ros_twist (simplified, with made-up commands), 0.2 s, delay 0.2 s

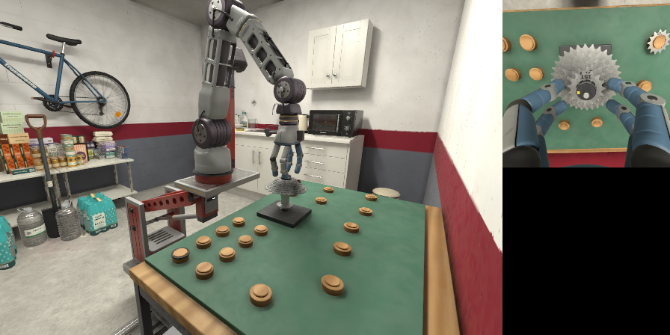R 653 -14 169, 1 0 -100, 1 100 0, 60, tips 19 -38 146, 18 38 146, -18 38 147, -18 -38 147. Camera 994 -657 359, -59 77 -24, 80 61 1

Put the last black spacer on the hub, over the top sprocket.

twist: {linear: {x: 0.000, y: 0.000, z: 0.000}, angular: {x: 0.00, y: 0.00, z: 0.00}}
gripper: {position: 0.084}
thumb: {thumb_x: 0.000, thumb_y: -0.080, thumb_z: 0.015}
index: {index_x: 0.000, index_y: 0.084, index_z: 0.015}
middle: {middle_x: 0.000, middle_y: 0.081, middle_z: 0.010}
ring: {ring_x: 0.000, ring_y: -0.082, ring_z: 0.010}
